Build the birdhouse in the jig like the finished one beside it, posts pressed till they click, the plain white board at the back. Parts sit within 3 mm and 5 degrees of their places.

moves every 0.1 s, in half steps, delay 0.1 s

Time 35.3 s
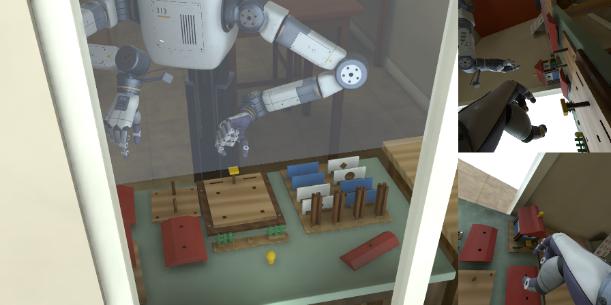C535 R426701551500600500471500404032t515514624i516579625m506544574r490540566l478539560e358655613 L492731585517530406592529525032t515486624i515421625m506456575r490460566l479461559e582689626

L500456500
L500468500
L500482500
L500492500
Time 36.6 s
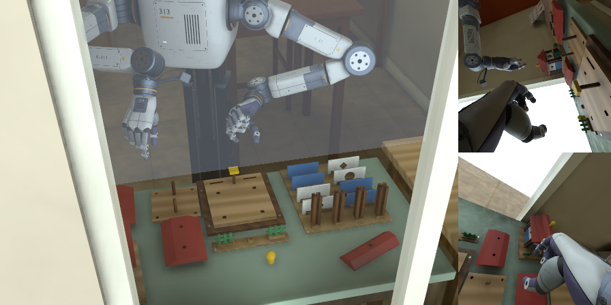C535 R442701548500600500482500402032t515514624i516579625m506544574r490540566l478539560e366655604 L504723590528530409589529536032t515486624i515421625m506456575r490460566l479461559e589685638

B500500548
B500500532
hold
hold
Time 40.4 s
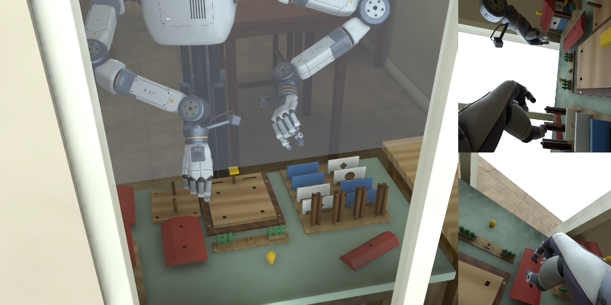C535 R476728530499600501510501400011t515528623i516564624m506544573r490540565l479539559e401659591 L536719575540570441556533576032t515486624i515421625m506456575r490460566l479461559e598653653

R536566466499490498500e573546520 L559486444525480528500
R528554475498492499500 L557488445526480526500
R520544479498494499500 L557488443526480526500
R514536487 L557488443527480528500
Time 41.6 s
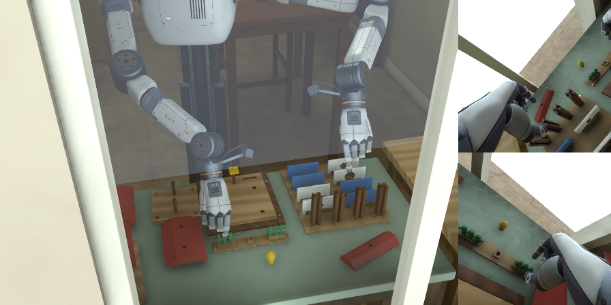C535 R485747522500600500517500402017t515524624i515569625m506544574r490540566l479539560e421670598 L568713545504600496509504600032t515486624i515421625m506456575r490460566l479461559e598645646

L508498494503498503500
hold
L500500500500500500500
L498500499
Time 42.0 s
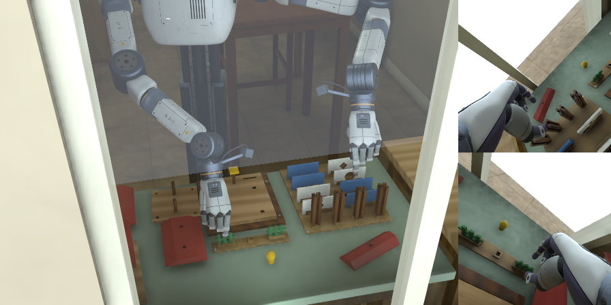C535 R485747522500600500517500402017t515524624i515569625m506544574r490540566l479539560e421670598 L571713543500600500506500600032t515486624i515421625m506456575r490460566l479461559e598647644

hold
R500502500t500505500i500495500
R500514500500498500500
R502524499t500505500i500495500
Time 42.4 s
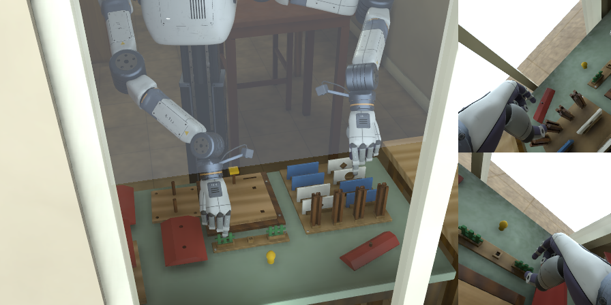C535 R485747521500600500517500402014t515526624i515567625m506544574r490540566l479539560e421670598 L571713543500600500506500600032t515486624i515421625m506456575r490460566l479461559e598647644

R502530499t500505500i501495500
R501524498t500503499i501496499r500500499
R500518500t500502500i500498500r500500499
R500510500t500503499i500496499m500500499l500500499
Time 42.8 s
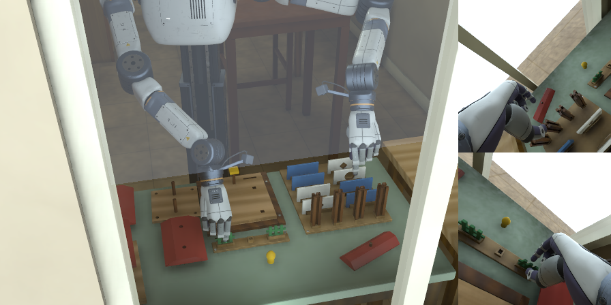C535 R485752521500600500518500402006t515532624i516561625m506543574r490540566l479539560e425672600 L571713543500600500506500600032t515486624i515421625m506456575r490460566l479461559e598647644

Rt499500500i499500500m500500501r500500501l500499500 L500500500
R500500500499500502500t500503499i500497499m500500499r500501500
Rt500498501i500502501m500500501r500500501
Rt500502500i500498500m500500499r500500499l500500499
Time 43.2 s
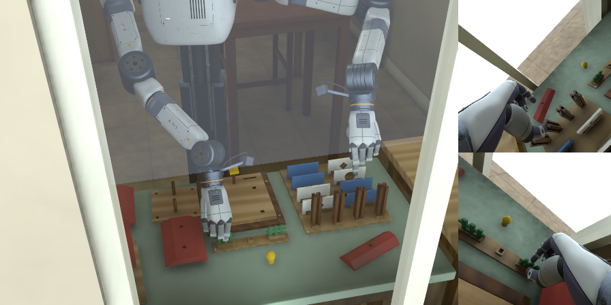C535 R485753521500600500518500402003t515534624i516560625m506543574r490540566l479539560e427672600 L571713543500600500506500600032t515486624i515421625m506456575r490460566l479461559e598647644

R498500499t501506498i501494498m500500497r500500497l501500498
Rt502505499i502496499
Rt501504500i501496499
Rt501501501i501496499
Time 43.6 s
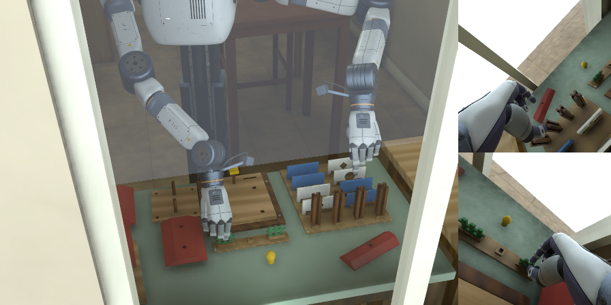C535 R485753521499600500518500402000t516537623i517557624m506544571r490540564l479539558e427672600 L571713543500600500506500600032t515486624i515421625m506456575r490460566l479461559e598647644

Rt501501501i501496499
Rt501503501
Rt501504500
hold
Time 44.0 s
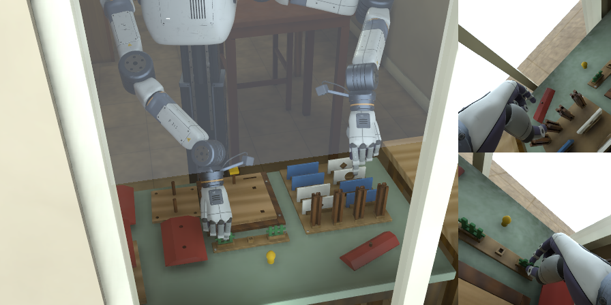C535 R485753521499600500518500402000t517537625i518555624m506543571r490540563l479539558e427672600 L571713543500600500506500600032t515486624i515421625m506456575r490460566l479461559e598647644

hold
hold
hold
R500494500
R500484500
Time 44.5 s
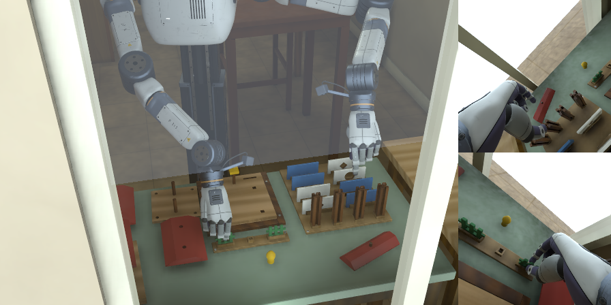C535 R485753521499600500518500402000t517537625i518555624m506543571r490540563l479539558e427672600 L571713543500600500506500600032t515486624i515421625m506456575r490460566l479461559e598647644

R499472498
R499464502
R497466524
R495472548502498501500
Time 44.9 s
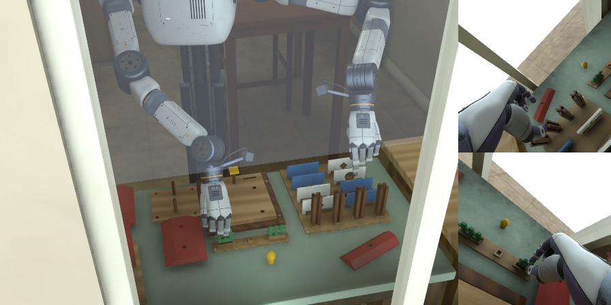C535 R485749521499600500518500402000t517537625i518555624m506543571r490540563l479539558e423671598 L571713543500600500506500600032t515486624i515421625m506456575r490460566l479461559e598647644

R491480576504498499500e418514496
R488482596504496499500
R488486611504496499500
R486488617504496501500
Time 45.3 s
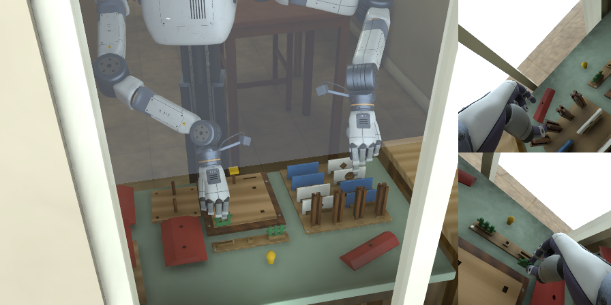C535 R483744534500600501519501402000t517537625i518555624m506543571r490540563l479539558e408672597 L571713543500600500506500600032t515486624i515421625m506456575r490460566l479461559e598647644

R487490621506496502500e441512511
R488490619506496502500e451510511
R488490619506496502500e459510512
R489494615e467516514
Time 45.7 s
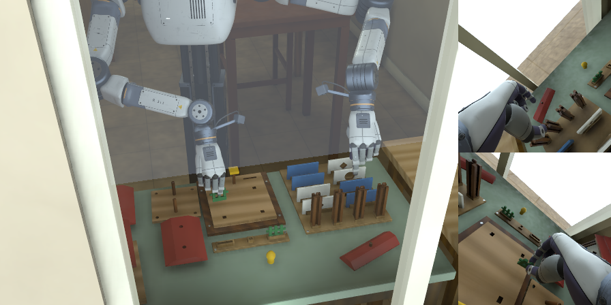C535 R480741557499600503522503402000t517537625i518555624m506543571r490540563l479539558e395675599 L571713543500600500506500600032t515486624i515421625m506456575r490460566l479461559e598646644

R490502605504496501500e475518514
R491510591504496501500e483520516
R493522571
R497532549504498501500
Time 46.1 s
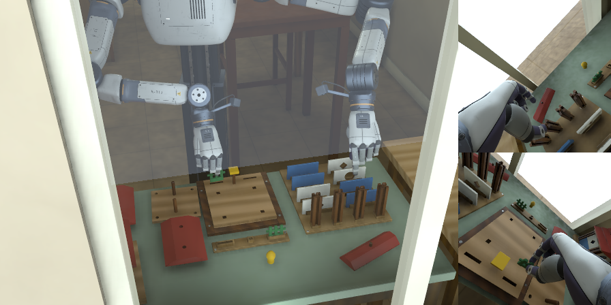C535 R478741578499600505524505403000t517537625i518555624m506543571r490540563l479539558e389679602 L571713543500600500506500600032t515486624i515421625m506456575r490460566l479461559e598647644

R499536527
R499530510
R499518502
hold
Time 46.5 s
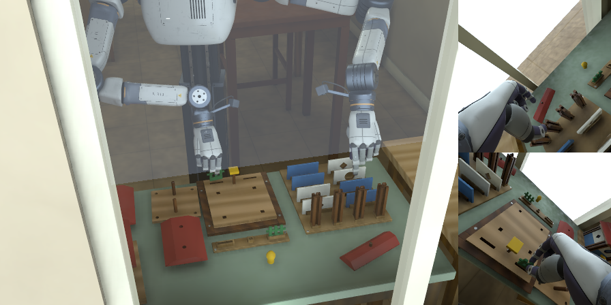C535 R477747584498600506525506403000t517537625i518555624m506543571r490540563l479539558e389683605 L571713543500600500506500600032t515486624i515421625m506456575r490460566l479461559e598647644

hold
hold
R500500500499508502500
R502500501498516501500
R501502502498516501500
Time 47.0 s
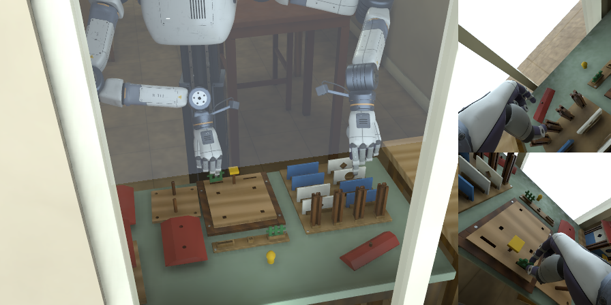C535 R477748584498600506523507403000t517537625i518555624m506543571r490540563l479539558e389683605 L571713543500600500506500600032t515486624i515421625m506456575r490460566l479461559e598647644

R500504500
R500506500
R500508500
R500508500
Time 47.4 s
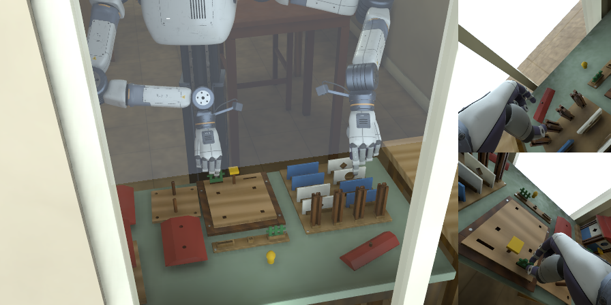C535 R477748584498600505516506401000t517537625i518555624m506543571r490540563l479539558e391685606 L571713543500600500506500600032t515486624i515421625m506456575r490460566l479461559e598647644

R500510500
R500510500e501498498
R500512500
R500510500
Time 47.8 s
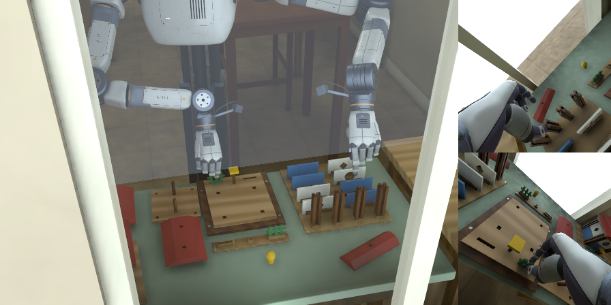C535 R477750585498600505516506402000t517537625i518555624m506543571r490540563l479539558e392685607 L571713543500600500506500600032t515486624i515421625m506456575r490460566l479461559e598647644

R500510500
hold
R500502500
hold
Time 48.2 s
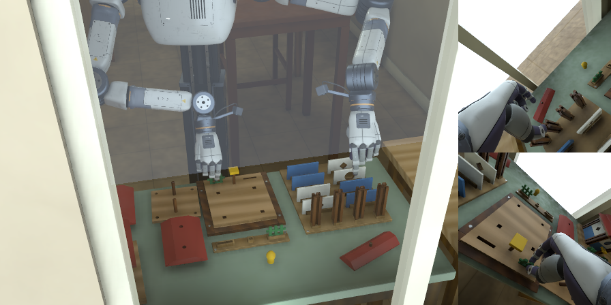C535 R477752584498600505516506402000t517537625i518555624m506543571r490540563l479539558e392686607 L571713543500600500506500600032t515486624i515421625m506456575r490460566l479461559e598647644

hold
hold
hold
Rt500502500i500499500 L483508495500498500500t500490500i500505500
Rt500501500i500499500 L461518489500494500500
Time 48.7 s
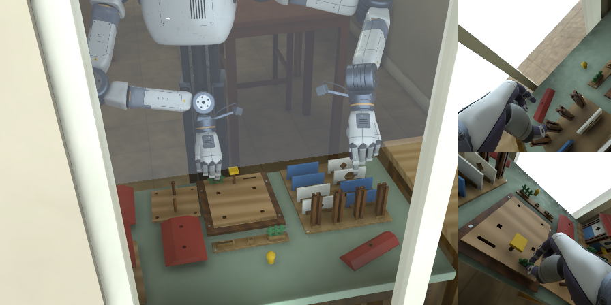C535 R477752585498600505516506402000t517537625i518555624m506543571r490540563l479539558e392686607 L571713543500600500506500600032t515486624i515421625m506456575r490460566l479461559e598647644

R500498500t500498500i500502500 L438530483500492500500t500496500i500505500
Rt500495500i500504500 L425538477500490500500t500497500i500505500
R501494498t499490499i499509500m500500501r500500501 L412544473500490500500t500498500i500505500e468550450
R501490498t499492499i498508501m500500502r500500502l500500501 L402548473500488500500t501500500i500501500
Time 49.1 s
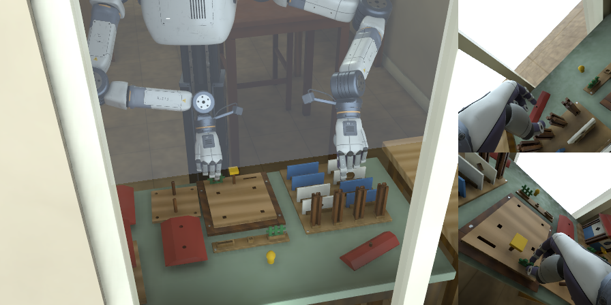C535 R477752585498600505516506402000t517535625i518557624m506543571r490540563l479539558e392686607 L561718540500600500501500600022t515479624i515427625m506456575r490460566l479461559e595653638

R500480500i498505501 L396548469500488500500t500495499i500505499m500500498r500499499l500500499
R500474500t499499500m500500502l500500501 L396550471500486500500t500501500i499500500m500500499r500499500l500500501
R500464500r500500501l500500501 L400552472500488500500t500496499i500504499l500500499
R498458499i499500500 L404554473500488500500t501493499i501507499m500500497r500500497l500500498
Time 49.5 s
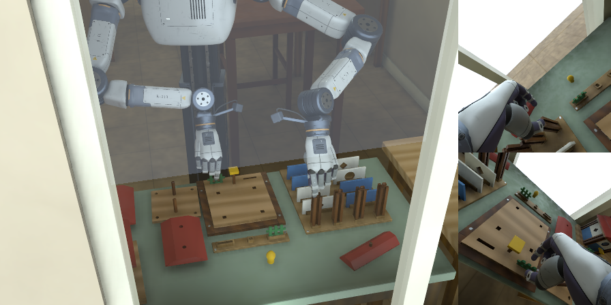C535 R477749585498600505517505402012t516528624i516565625m506543573r490540565l479539559e391685606 L541727534500600500493500600017t515475624i515431625m506457573r490460565l479461559e585665627

R486456492500502500500e483476487 L418554475501488498500l501500497
R470458481498504499500 L431554481498490499500t500503501i500497501m500500502r500500501l500500501
R449458467498506499500 L452552487498492499500i499495501m500500502r500500502
R435458457498508499500 L469550491500494500500m500500502l500500502
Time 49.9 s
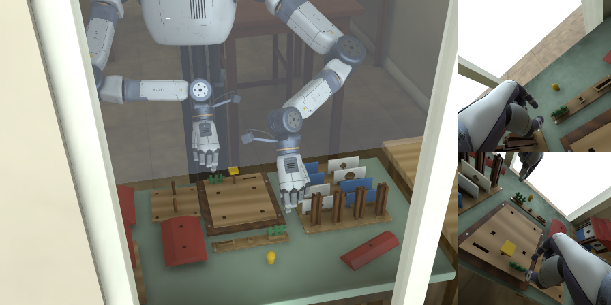C535 R475740583498600505515505401011t515528625i515565625m506543574r490540566l479539559e388681604 L525738529500600500485500599009t516470623i516436624m506457571r491460563l479461557e572676618

R423454449498510499500 L485540496500496500500t499502500m500500501r500500501l500500501
R416452445498510499500e427456501 L494532500
R412452444498510499500e427452502 L500518500
R412452442498512499500e429454507
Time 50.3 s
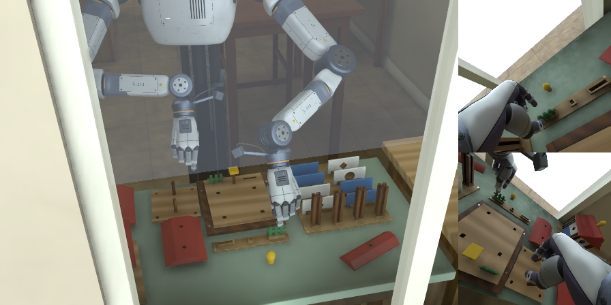C535 R461732574499600504509504401011t515528625i515565625m506543574r490540566l479539559e375674604 L521746528500600500482500598017t515476624i515431625m506457574r491460566l479461560e567681617

R412452442498512499500e432458514
R412452442498512499500e437460518
R421456449498510499500e445462518
R428462453498508501500e452466516
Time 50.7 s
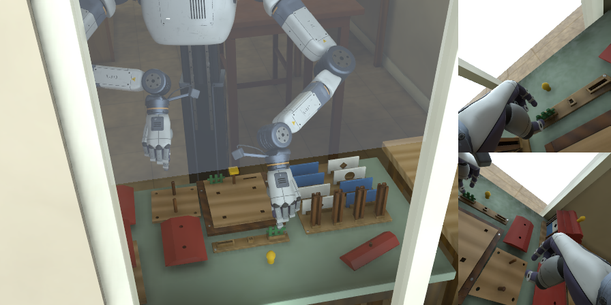C535 R444722562500600502502502400011t515528625i515565625m506543574r490540566l479539559e362666606 L520747528500600500482500598017t515476624i515431625m506457574r490460566l479461560e567681617

R438466460498508501500e461470514
R447472467498508499500e467476514
R458476472498506499500
R467482478498504499500
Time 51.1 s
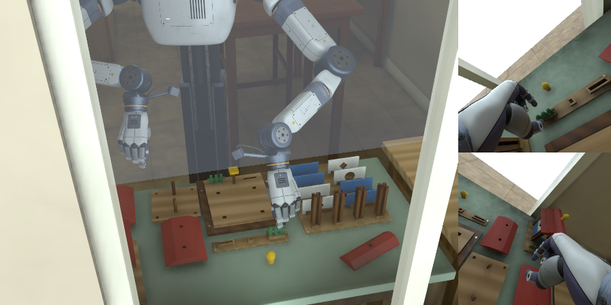C535 R431715554500600501496501400011t515528625i515565625m506543574r490540566l479539559e354660609 L520747528500600500482500598017t515476624i515431625m506457574r490460566l479461560e567681617

R481490486
hold
hold
hold
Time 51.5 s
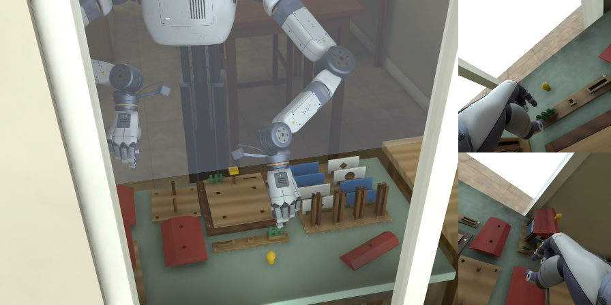C535 R427713551500600500494500400011t515528625i515565625m506543574r490540566l479539559e351658610 L520747528500600500482500598017t515476624i515431625m506457574r490460566l479461560e567681617

L500514500t500495500i500504500
L500526500
L500530500t500495500i500504500e492506498
R500500500 L500524500t500496500i500504500e494502498
L502516501t500499500i500502500
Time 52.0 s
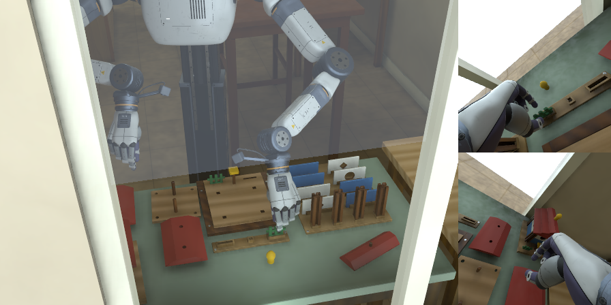C535 R427713551500600500494500400011t515528625i515565625m506543574r490540566l479539559e351658610 L520751528500600500482500598011t515471624i515434625m506457574r490460566l479461560e566682617

L500510500t500497499i500504499m500500499r500500499l500500499
Lt500498500i500502500m500499500r499500500l501500500
L500502500t500497499i500503499
Lt501494498i501506498m500500497r500500497l500499498
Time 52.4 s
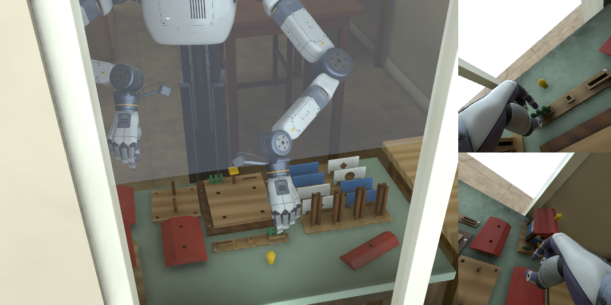C535 R427713551500600500494500400011t515528625i515565625m506543574r490540566l479539559e351658610 L521753528500600500482500598006t515468624i516438625m506457573r490460566l479461559e565682617

Lt500502500i500499500m500500501r500500501l500500501
Lt500499500i500501500m500501500r501500500l500500499
Lt501498501i501504499m500500501r500500501l500500501
Lt501497501i501504499
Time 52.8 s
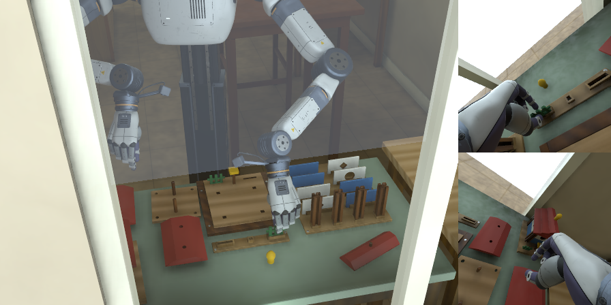C535 R427713551500600500494500400011t515528625i515565625m506543574r490540566l479539559e351658610 L521753528500600500482500598003t515466623i516440624m506457574r490460566l479461559e565683617

Lt501497500i501504499
Lt501495499i501504498
Lt501494499i501504499
Lt502494499i501504499
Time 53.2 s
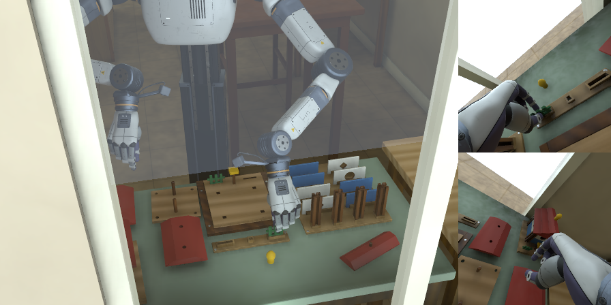C535 R427713551500600500494500400011t515528625i515565625m506543574r490540566l479539559e351658610 L521753528500600500482500598000t516463624i517445623m506456573r490460566l478461559e565683617

Lt502493498i501504498
Lt502494498i501504498
hold
hold
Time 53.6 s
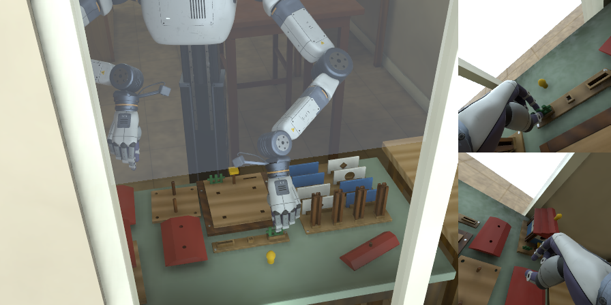C535 R427713551500600500494500400011t515528625i515565625m506543574r490540566l479539559e351658610 L521753528500600500482500598000t518461624i518444623m506456573r490460566l478461559e565683617

L500494500i500505498
L500486500
L500472500
L499464504
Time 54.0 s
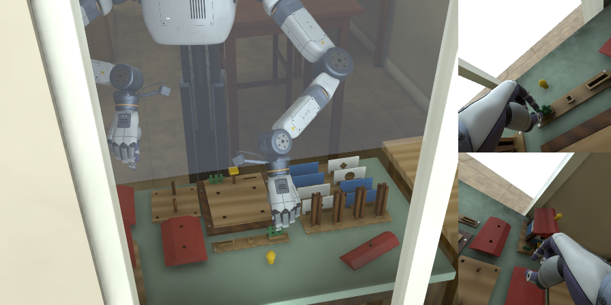C535 R427713551500600500494500400011t515528625i515565625m506543574r490540566l479539559e351658610 L521752528500600500482500598000t518461624i518444623m506456573r490460566l478461559e565682617

L495462519
L489470540
L484478564
L479484581502502501500
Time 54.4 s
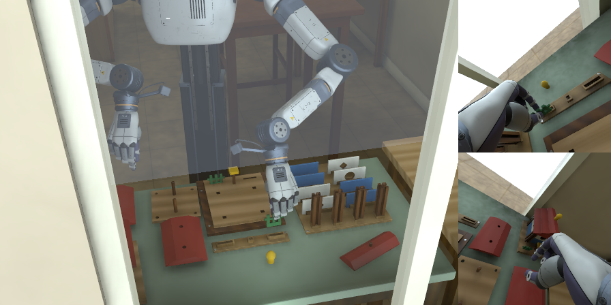C535 R427713551500600500494500400011t515528625i515565625m506543574r490540566l479539559e351658610 L519745533500600500482500598000t518461624i518444623m506456573r490460566l478461559e569680618

L476486595e535494537
L474486603e534492536
L473486605501502498500
L473486607
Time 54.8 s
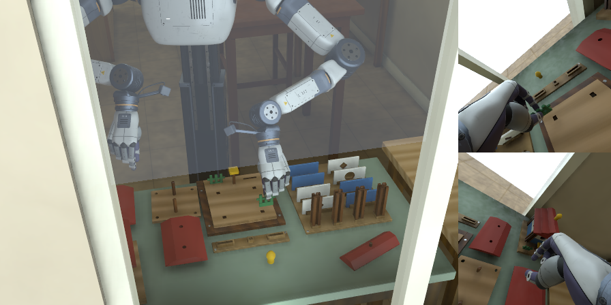C535 R427713551500600500494500400011t515528625i515565625m506543574r490540566l479539559e351658610 L515742551500600500483500599000t518461624i518444623m506456573r490460566l478461559e575679626

L475488605502504501500
L474488603
L475490599
L476496595502502499500e510506525
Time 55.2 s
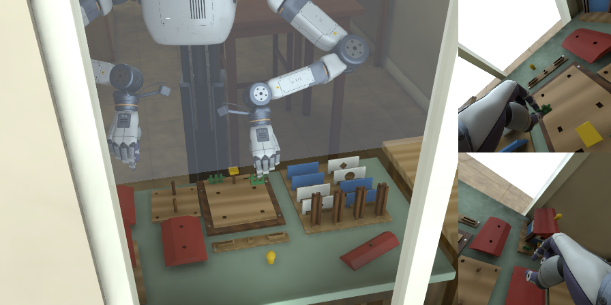C535 R427713551500600500494500400011t515528625i515565625m506543574r490540566l479539559e351658610 L509739572500600500485500599000t518461624i518444623m506456573r490460566l478461559e580680633

L479508583e506508524
L483520568500502500500e500512523
L487532548500502500500
L492538529
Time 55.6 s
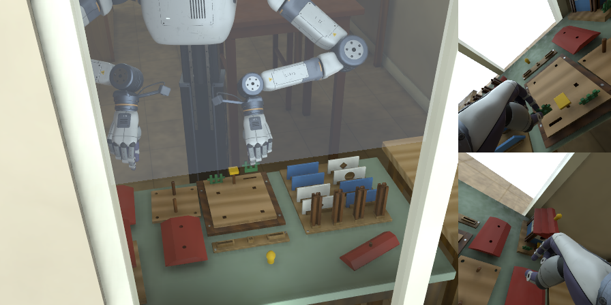C535 R427713551500600500494500400011t515528625i515565625m506543574r490540566l479539559e351658610 L505741587500600500486500599000t518461624i518444623m506456573r490460566l478461559e581681639

L496538513
L499528504
L500516500
L500506500
